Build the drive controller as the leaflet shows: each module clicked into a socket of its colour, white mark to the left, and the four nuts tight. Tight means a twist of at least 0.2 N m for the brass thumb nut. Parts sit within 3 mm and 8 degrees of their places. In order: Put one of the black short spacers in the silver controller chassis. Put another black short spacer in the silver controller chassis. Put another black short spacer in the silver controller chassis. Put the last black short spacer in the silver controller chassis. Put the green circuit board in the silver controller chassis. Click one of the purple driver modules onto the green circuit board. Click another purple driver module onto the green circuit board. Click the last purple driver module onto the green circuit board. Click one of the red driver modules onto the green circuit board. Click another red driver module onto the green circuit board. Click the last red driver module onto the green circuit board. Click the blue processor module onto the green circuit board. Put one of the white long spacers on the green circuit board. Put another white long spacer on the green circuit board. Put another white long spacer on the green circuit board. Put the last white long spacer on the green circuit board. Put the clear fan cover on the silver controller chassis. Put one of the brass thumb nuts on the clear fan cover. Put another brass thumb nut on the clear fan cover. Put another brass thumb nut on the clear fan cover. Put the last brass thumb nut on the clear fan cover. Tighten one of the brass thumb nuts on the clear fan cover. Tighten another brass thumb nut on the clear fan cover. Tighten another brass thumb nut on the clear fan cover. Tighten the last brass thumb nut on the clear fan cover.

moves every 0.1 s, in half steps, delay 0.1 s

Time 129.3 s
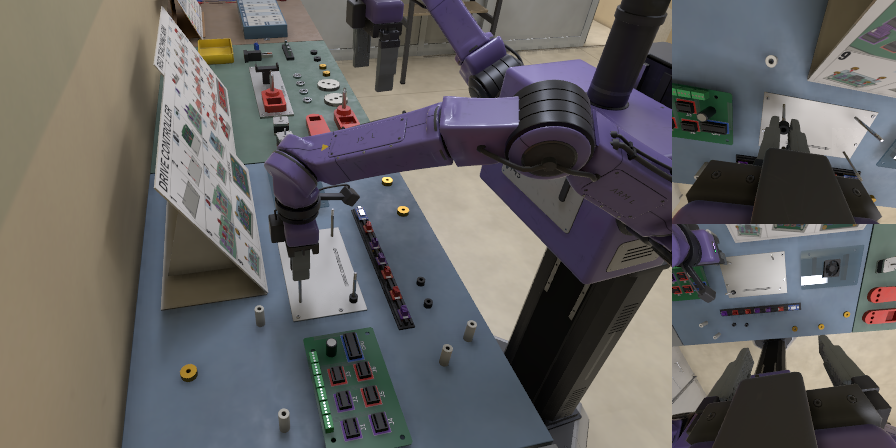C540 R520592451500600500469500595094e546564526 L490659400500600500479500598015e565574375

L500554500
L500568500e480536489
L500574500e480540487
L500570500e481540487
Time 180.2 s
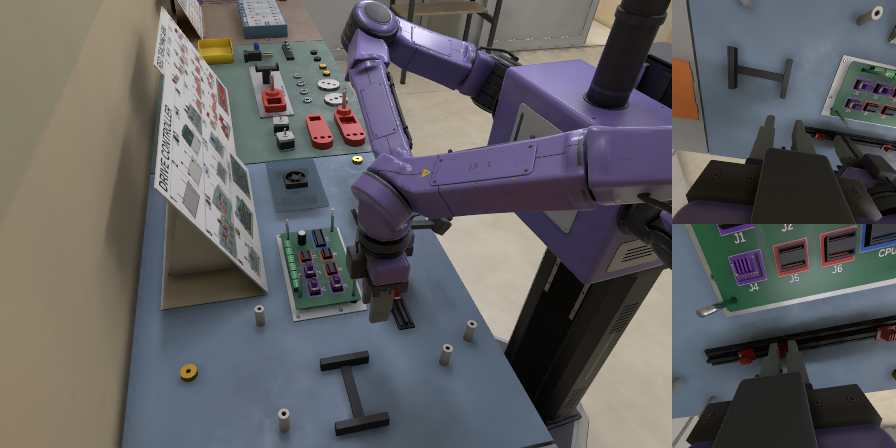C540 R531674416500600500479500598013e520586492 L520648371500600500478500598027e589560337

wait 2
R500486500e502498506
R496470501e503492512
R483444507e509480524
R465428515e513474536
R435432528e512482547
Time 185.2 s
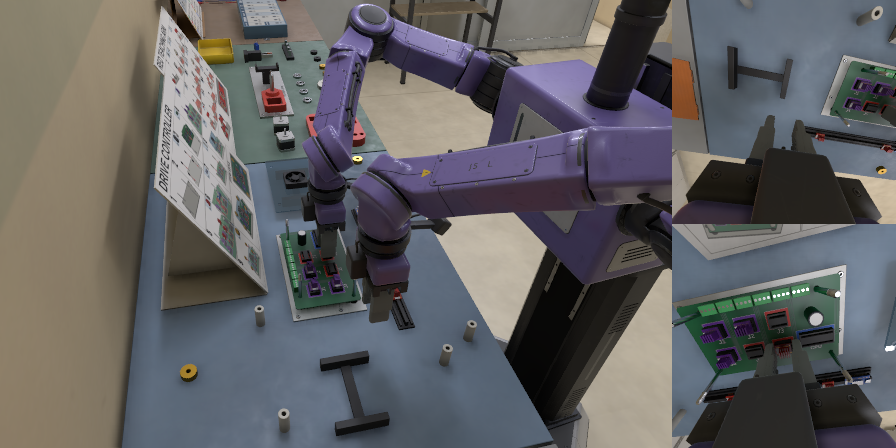C540 R502670428500600500479500598024e521591506 L520648371500600500478500598027e589560337

R503472503 L514516533
R514448512 L530532564e486496523
R529432527500500500503 L540544592
R553442551 L551558616
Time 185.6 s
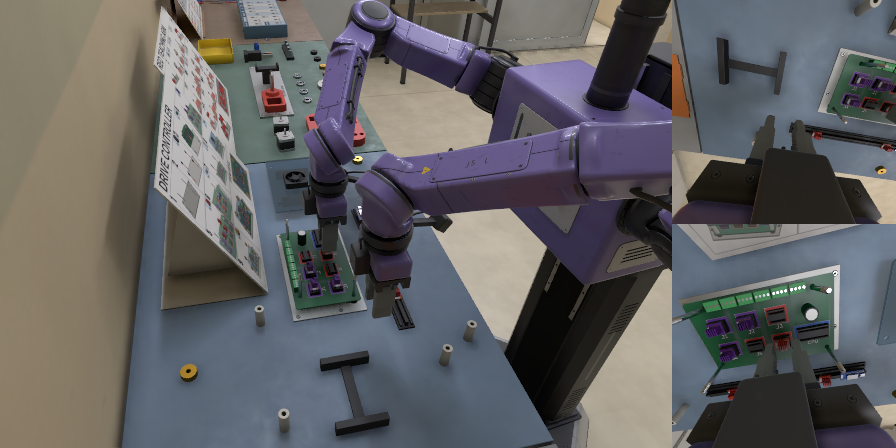C540 R503666429500600500479500598024e521590507 L522652377500600500478500598027e588559339

R571466571e535486581 L554562624
R585500583 L552564618
R588520584 L545560603
R579534575 L532554572
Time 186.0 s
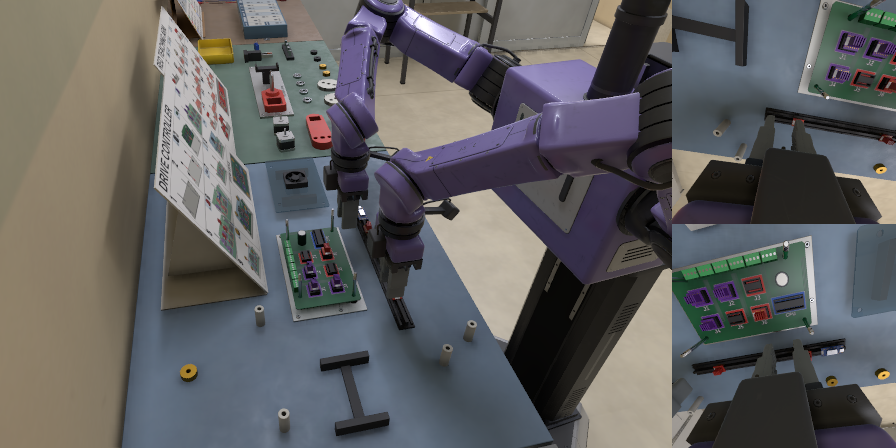C540 R513661439500600500479500598027e526586518 L530661395500600499478501598027e583558349

R566538560 L521544544e476512530
R546538541 L510528518
R528532523 L504514507
hold
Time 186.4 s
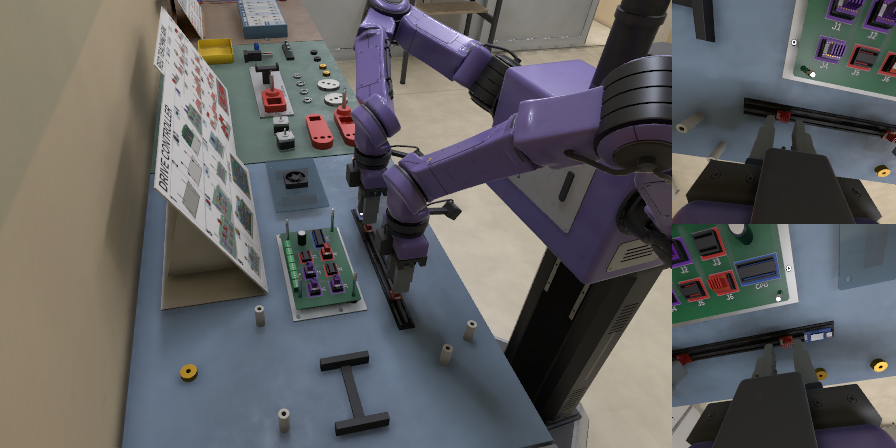C540 R523666449500600500480500598027e531589529 L534668403500600500478500598027e579559356

hold
R501504502
hold
hold
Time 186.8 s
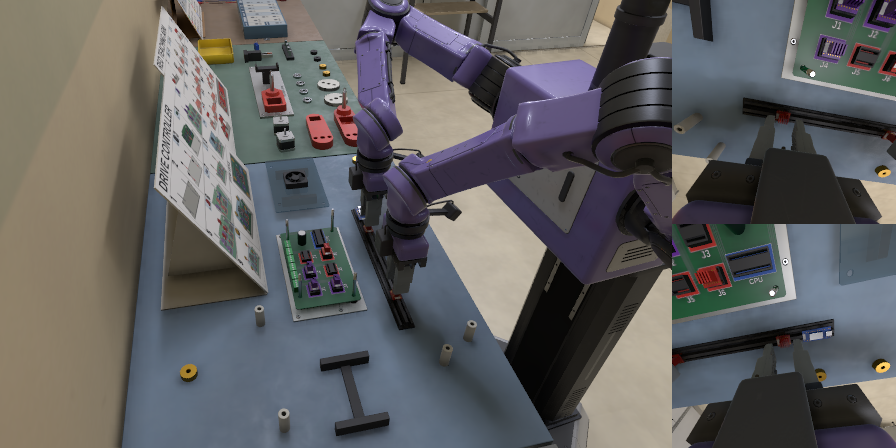C540 R524668449500600500479500598027e532590530 L534668403500600500478500598027e578559356

R500500500
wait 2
R500512500
R500526500
R500536500e491520498
R500534500
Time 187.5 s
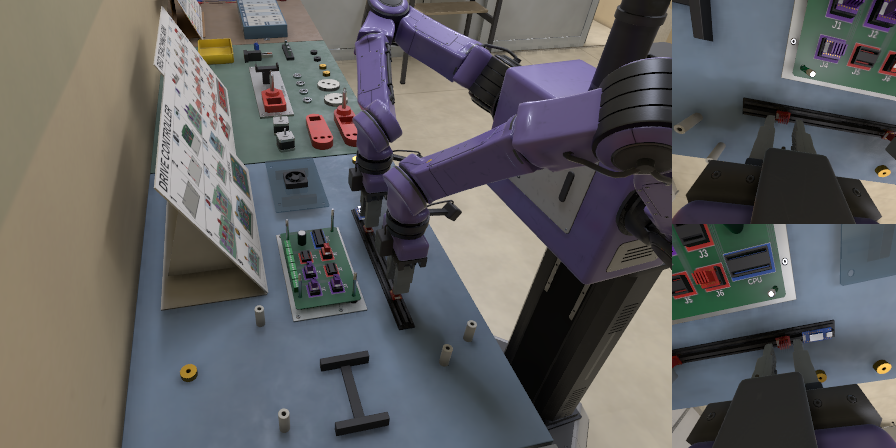C540 R524669449500600500479500598027e531590529 L534668403500600500478500598027e578559356

R500524500
hold
hold
hold
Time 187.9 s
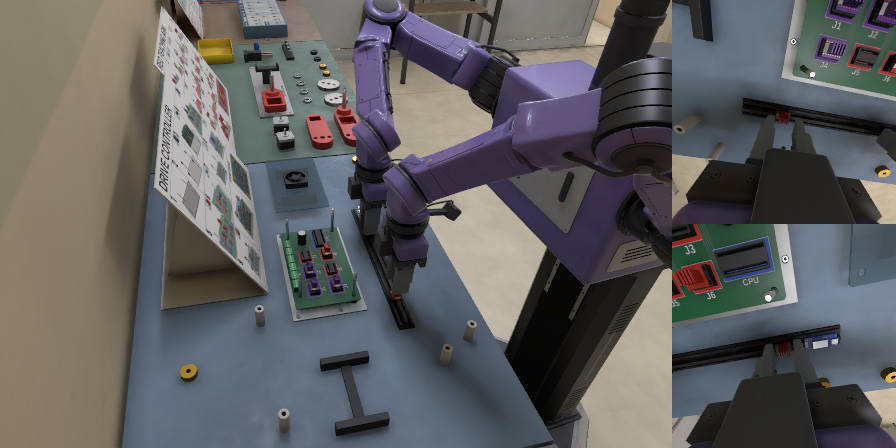C540 R524674449500600500479500598027e530593529 L534668403500600500478500598027e578559356

hold
R500500500498500501473
hold
hold
hold
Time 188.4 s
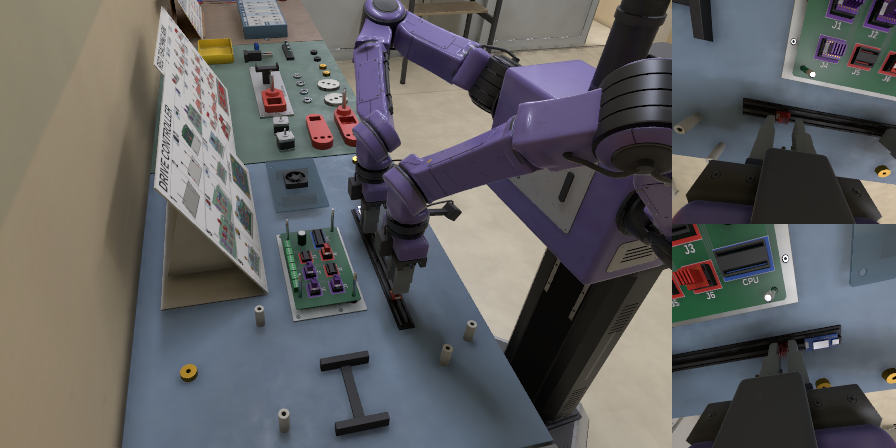C540 R524674449500600500479500598013e530593529 L534668403500600500478500598027e578559356

hold
hold
R500482500
R499460498
R489422491
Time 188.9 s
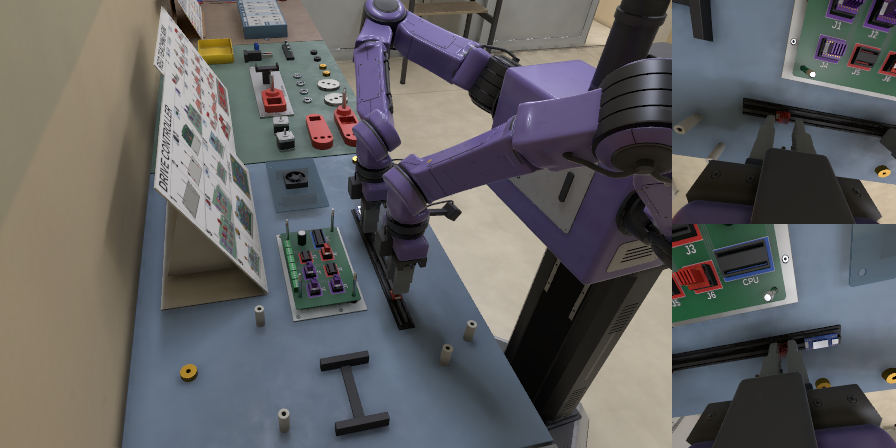C540 R524673449500600499479500598013e530593529 L534668403500600500478500598027e578559356

R475396480e510456491
R446396460e495452464
R420416440e477462438
R394452423e461476411
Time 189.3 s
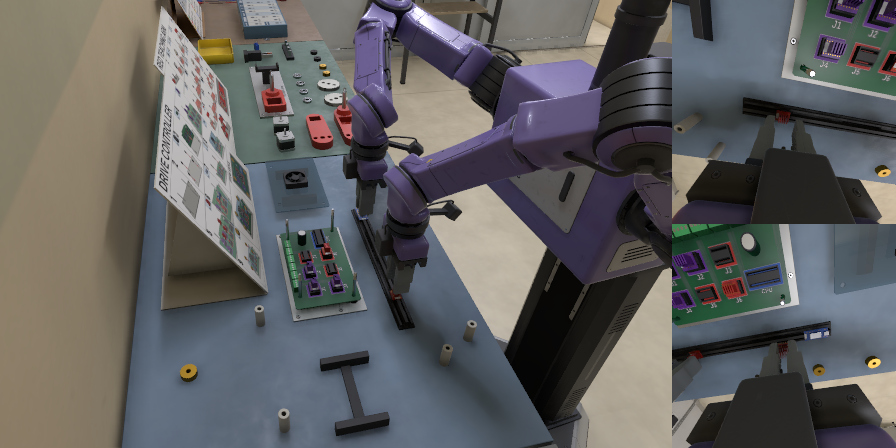C540 R519659446500600499480501598013e532587529 L534668403500600500478500598027e578559356

R382484412e453494399
R384512413e453510397
R396532423e457522404
R417550439e465532423
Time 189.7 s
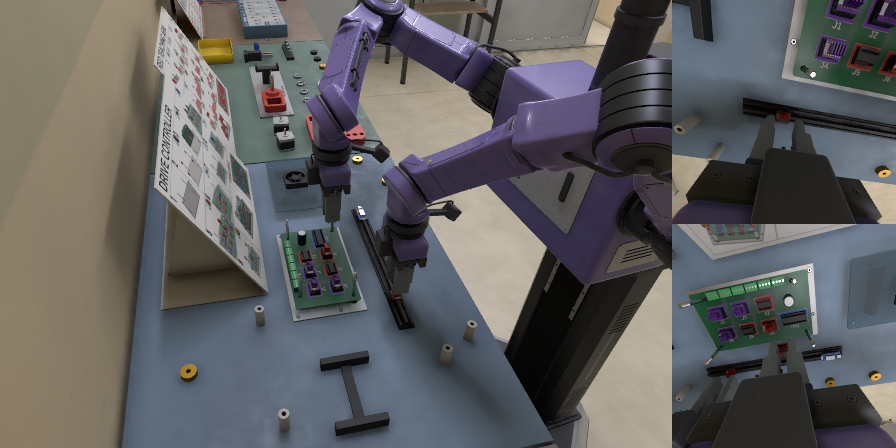C540 R501655433501600500479500598013e526584514 L534668403500600500478500598027e578559356

R439564458e472538442
R463564475e481536464
R482554489e488528481
R493534496
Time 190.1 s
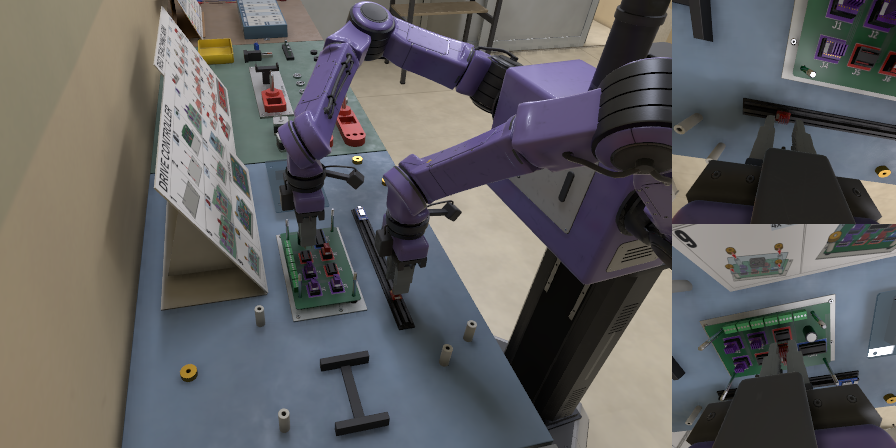C540 R492664426501600500479500598013e521589503 L534668403500600500478500598027e578559356

hold
R500506500
hold
hold
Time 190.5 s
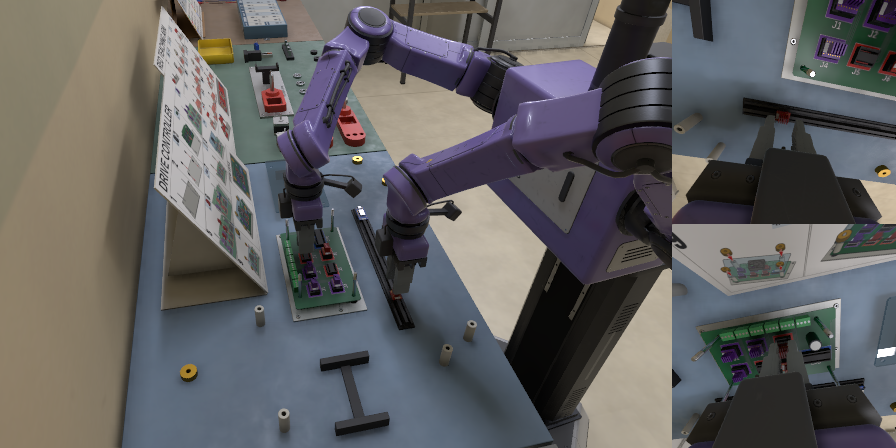C540 R491667426500600499479500598013e520591502 L534668403500600500478500598027e578559356

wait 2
R500504500 L500514500
R500508500502498499500 L502526499
R500514500 L501536498500502500500
R500516500 L499534498
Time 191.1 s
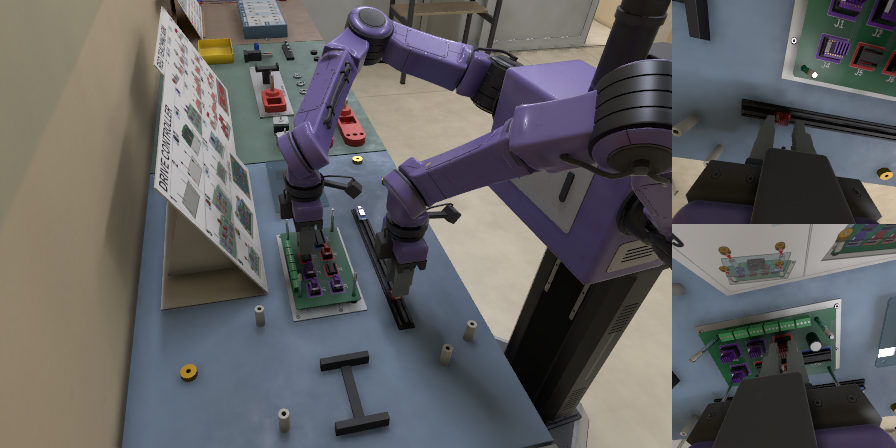C540 R491668426500600500479500598013e520592502 L534670403500600500478500598027e578560356

R500518500500500500500 L500524500
R500520500 L500512500500500500473
R501522502
R501526502
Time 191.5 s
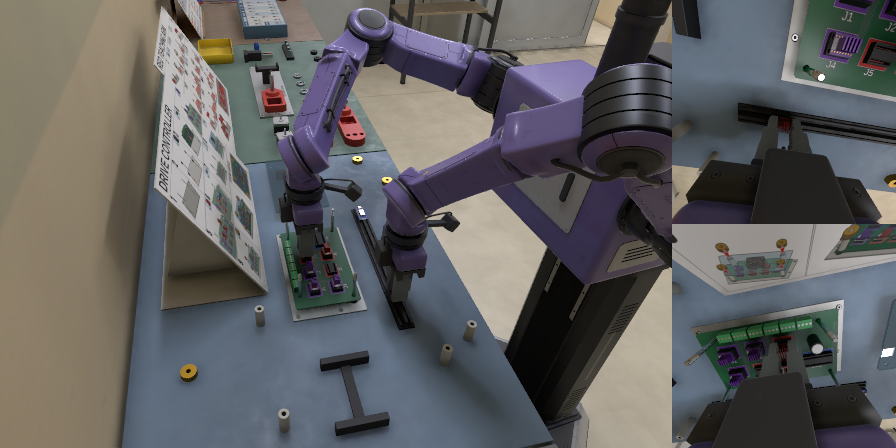C540 R491670426500600500479500598013e519592501 L534674403500600500479500598013e576562358

hold
R501520502
R501506502
R501496502
R501494502
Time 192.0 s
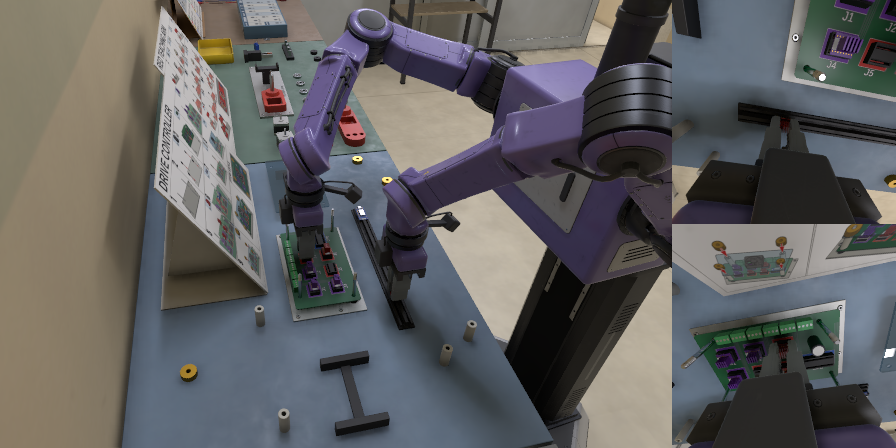C540 R491671426499600500479500598013e519593501 L534674403500600500479500598013e576562358

hold
R500494500
hold
hold
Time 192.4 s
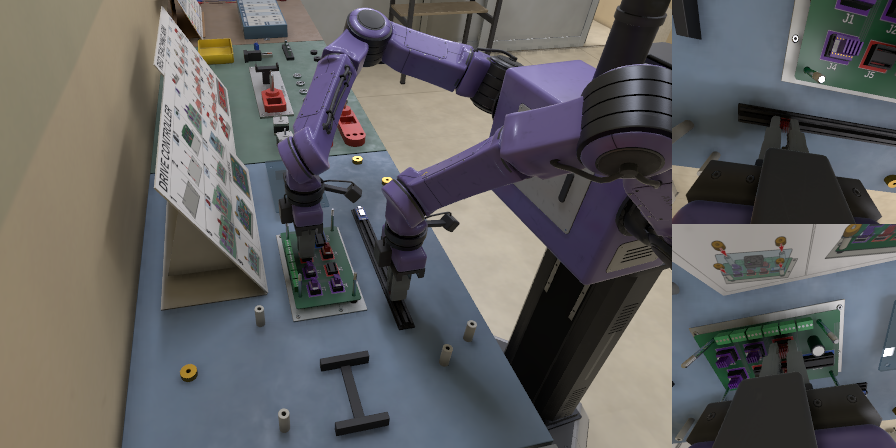C540 R492670426500600500479500598013e520592501 L534674403500600500479500598013e576562358

hold
R500500500
R500502500
hold
R500502500500500500511
hold
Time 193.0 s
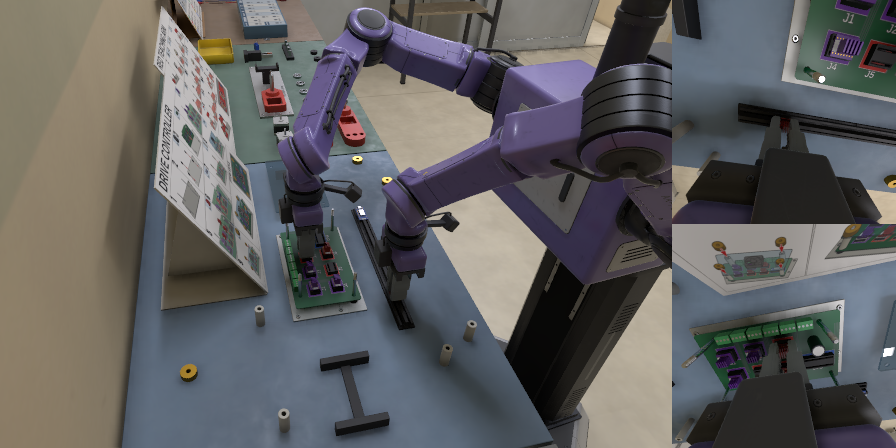C540 R492670426500600500479500598013e520592501 L534674403500600500479500598013e576562358

hold
hold
R500498500e499506502
R500486500e502498506
R503466503500496500500e503494512
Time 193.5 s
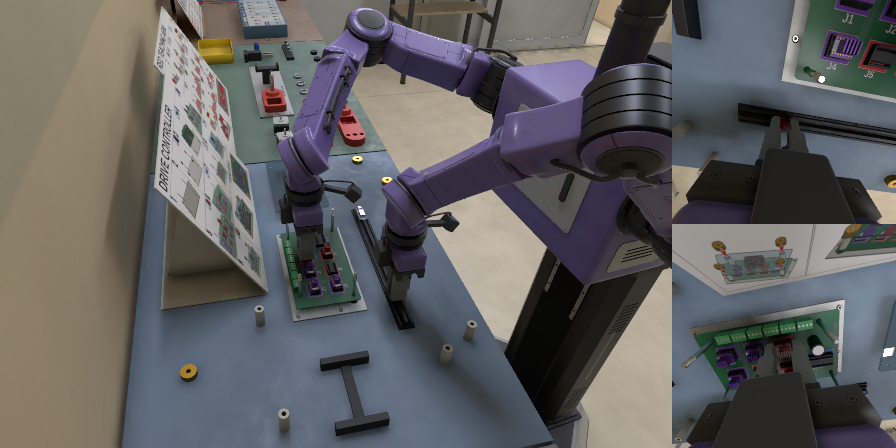C540 R492670426500600500479500598024e520592501 L534674403500600500479500598013e576562358

R513436517500478500500
R529414535500456500500 L500498500
R550416562500424500500 L498484501
R569432584500398500500e535498604 L495462504
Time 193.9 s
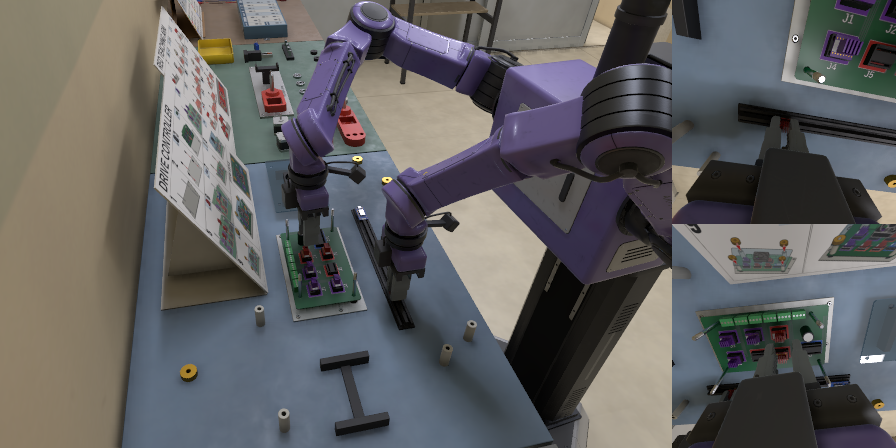C540 R494661429500600500466500594024e521590505 L534674403500600500479500598013e576562358

R580456599500378500500e541520617 L475430514
R586474606502370499500e546538620 L451410525
R586488608502366499500 L418414541
R586502606502368499500 L393436553
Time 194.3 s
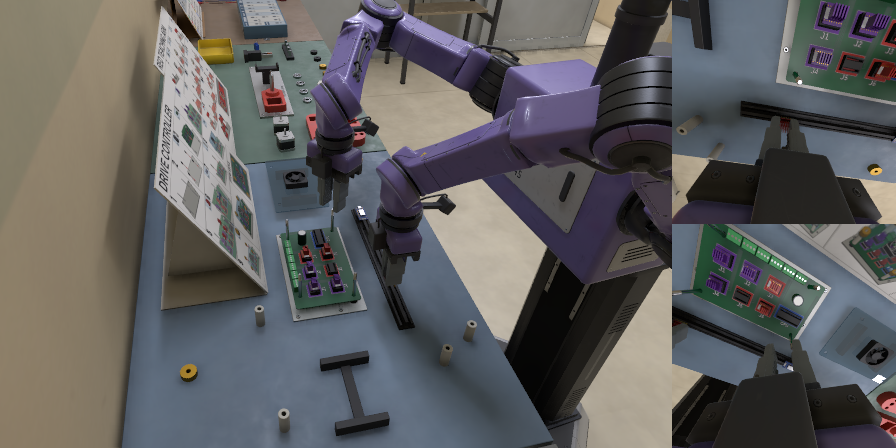C540 R506653444499600499417500556024e527591522 L529664405500600500479500598013e578559357

R579526597502378499500 L380470559e441552555
R569554584504394499500 L382498560e434568559
R550578562504424499500 L402528550
R532586538503450497500 L427550536
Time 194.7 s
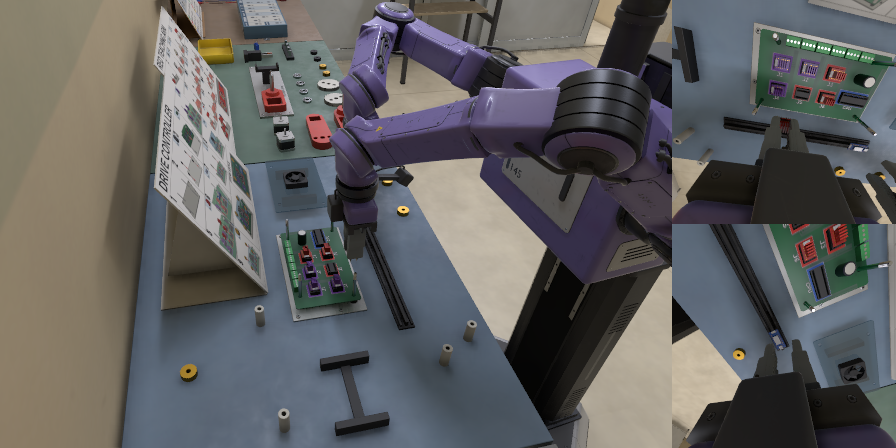C540 R518657459499600499400499495024e537599539 L512658414501600500479501598013e571565364

R518576518 L456556519
R509556508 L479550508
R504532501500496500500 L492534502
hold
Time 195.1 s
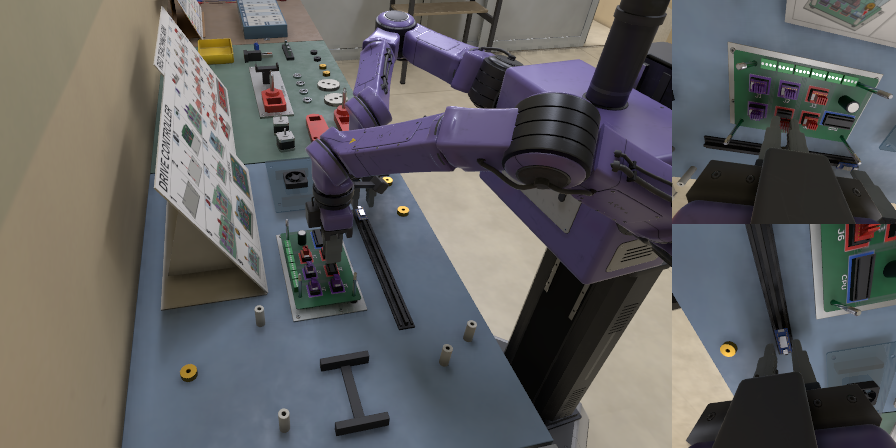C540 R521669462500600500402501479024e540604543 L504666417500600500479500598013e564575370

R502504499
hold
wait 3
R500508500 L502502499
R500518500 L502506501
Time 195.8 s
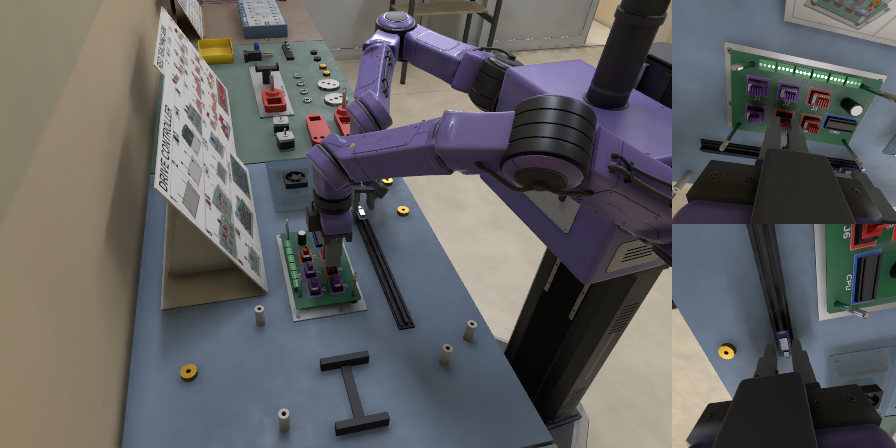C540 R521670462500600500402500479024e540605543 L504668417500600500479500598013e563576371

R500524500 L502512501
R500522500 L502518501
R500516500 L500520500
R500508500500500500476 L500520500
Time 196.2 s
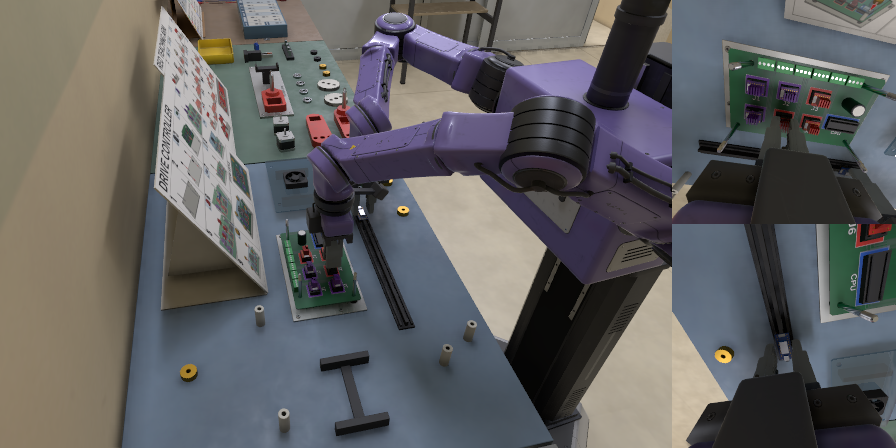C540 R521673462500600500402500479024e539606543 L504669417500600500479500598013e563576371

L499524498
L501526498
L500526500
L500518500
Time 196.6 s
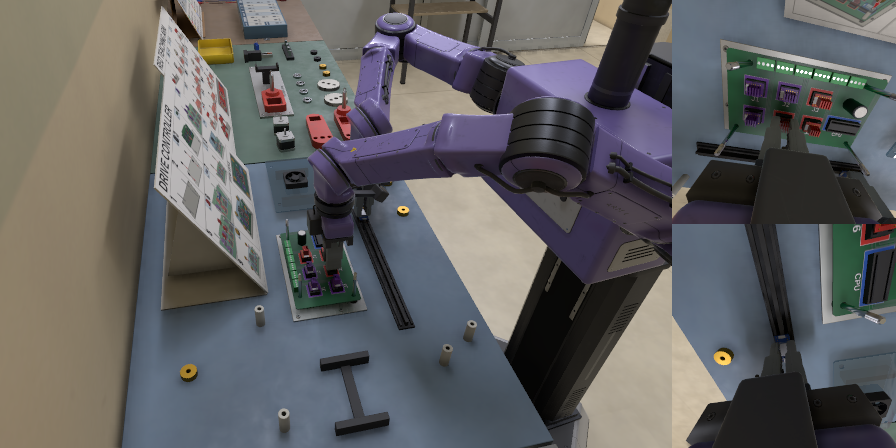C540 R521674462500600500402500479010e539606543 L504670417499600500479500598013e563577371

L500508500
L500498500
L500496500
hold
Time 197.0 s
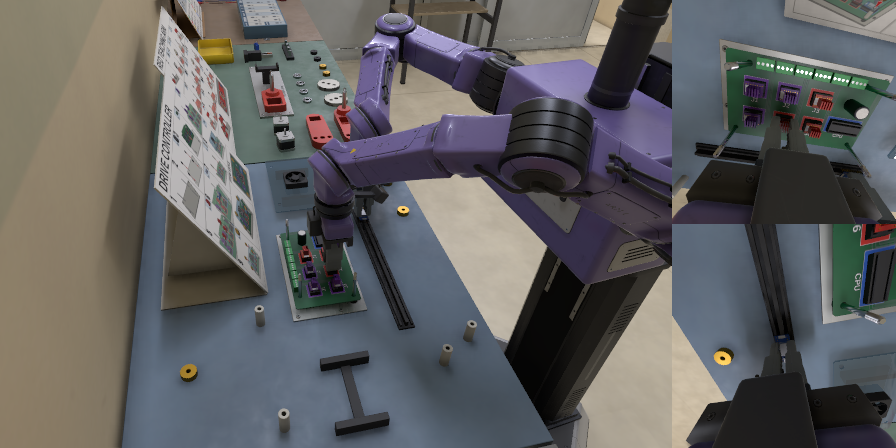C540 R521674462500600500402500479010e539606543 L504670417500600500479500598013e563577371

hold
hold
hold
L499498498
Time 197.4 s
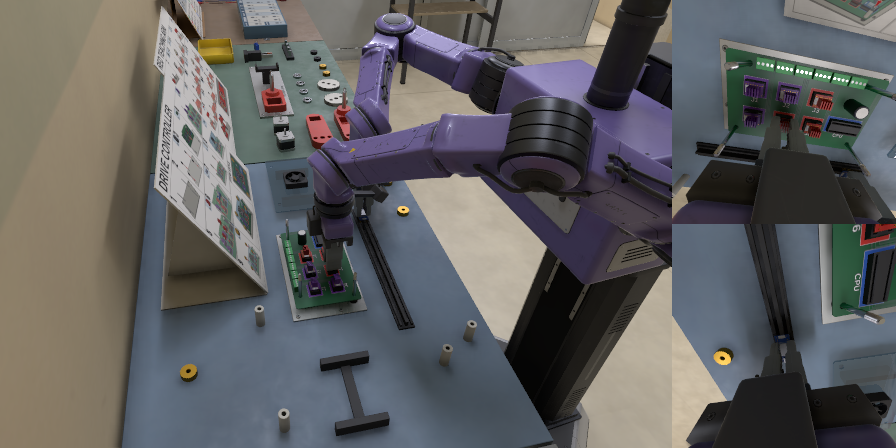C540 R521674462501600500402501479010e539606543 L504670417500600500479500598013e563576371

hold
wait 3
L500500500
hold
L500502500
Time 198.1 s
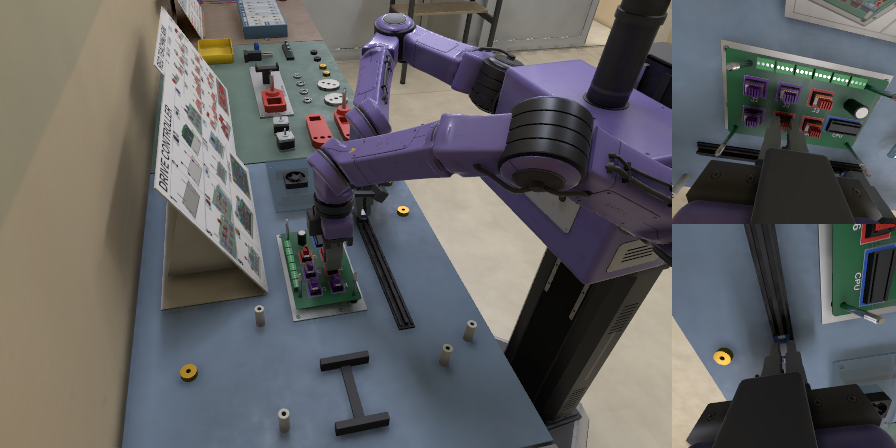C540 R521674462500600500402501479010e539606543 L504670417500600500479500598013e563576371

L500502500500500500511
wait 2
L500500500
R498498501 L500498500
R498484501 L500484500
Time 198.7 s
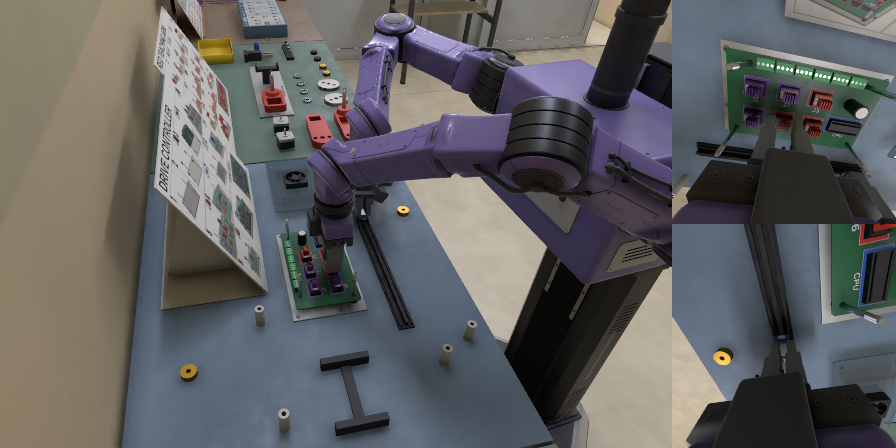C540 R521674462500600500402500479010e539606543 L504670417500600500479500598024e563576371

R498464501 L502464499
R499426498e508484506 L506430492e521466481
R498396494 L518406482e532450467
R478386475 L541404456
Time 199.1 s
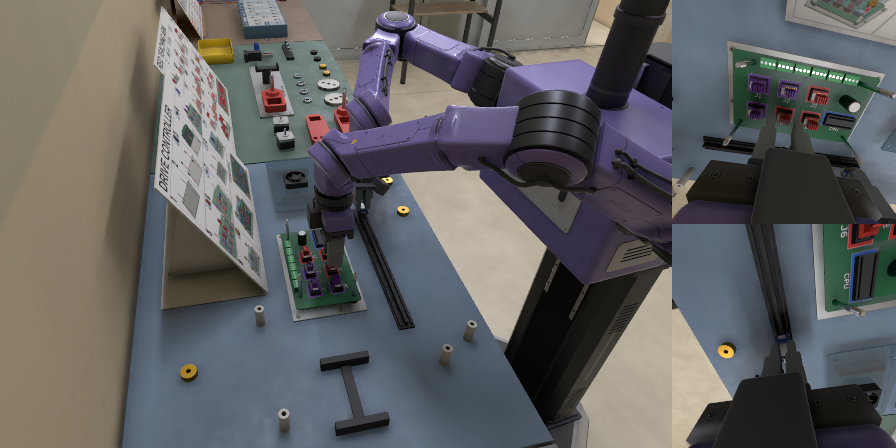C540 R520667462500600500402500479010e540605543 L505664417500600500479500598024e564574371

R452398452500500500500 L565424432
R425426424 L584460412
R407454407e429464402 L593492399500500500506e573448409
R403478399e431476395 L598514396e573462407
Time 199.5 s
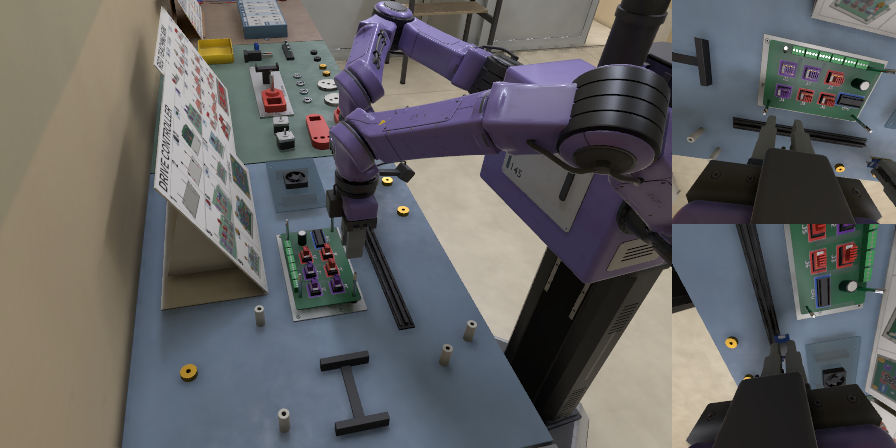C540 R513652455500600500402500479010e536598538 L514653407499600500479500598026e573563361

R407496407e439494399 L600524395
R431526429 L602528394
R455554453 L603530396
R479576477 L602530394
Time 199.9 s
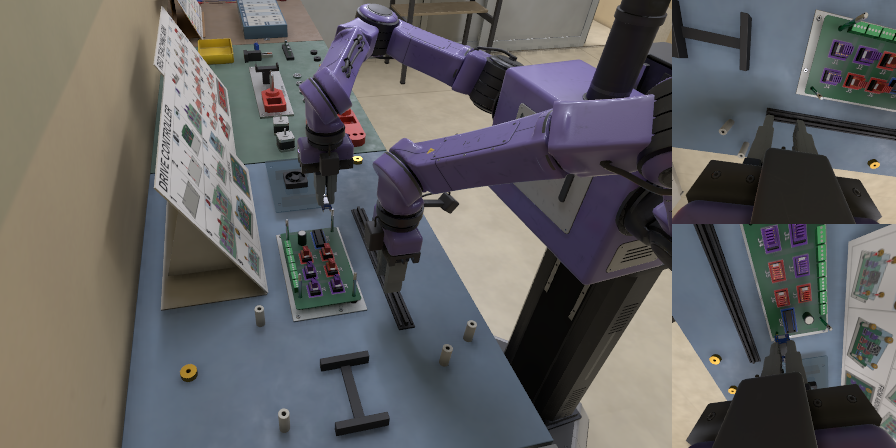C540 R500652441501600501402501479010e526595522 L530656390499600500479499598030e585558347

R491584490 L601530397e585496420
R498576499 L593532406e578504427
R500558500 L579534422e565510439
R500536500 L557534446
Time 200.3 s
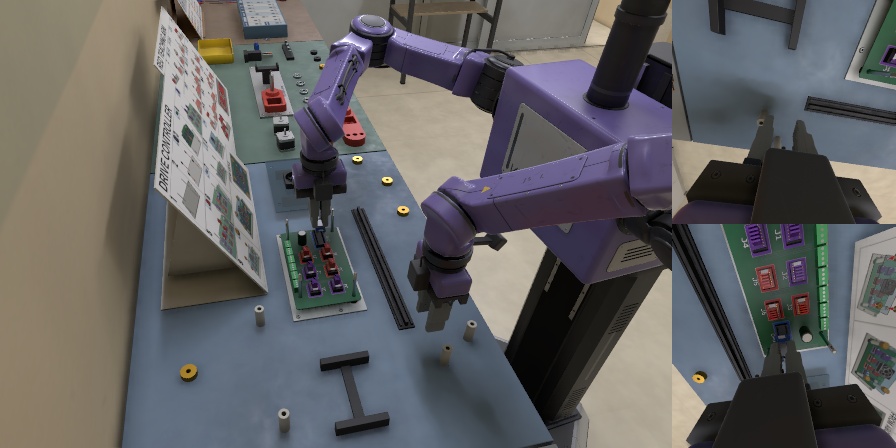C540 R498664439500600500402500479010e523600519 L545661375499600500479499598030e598556334

L534532467
L516522485499500498500
hold
hold
